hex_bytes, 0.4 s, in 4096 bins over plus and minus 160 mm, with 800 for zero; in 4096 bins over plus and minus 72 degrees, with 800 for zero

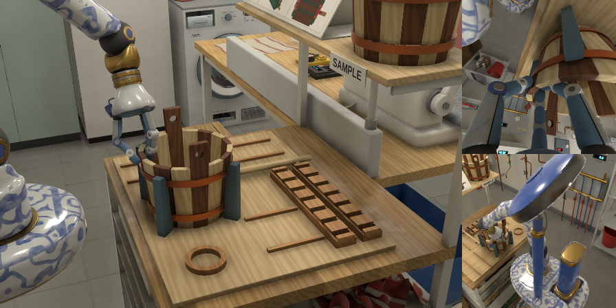R -190 519 1051, 21 89 -41, 95 -9 30, 10, tips 0 -20 147, 8 5 145, -7 6 145. Base. Camera 1565, -1 44 90, 100 2 0

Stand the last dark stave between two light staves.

800800800800800800C3E80076F7FB8A4869810742869812800800800
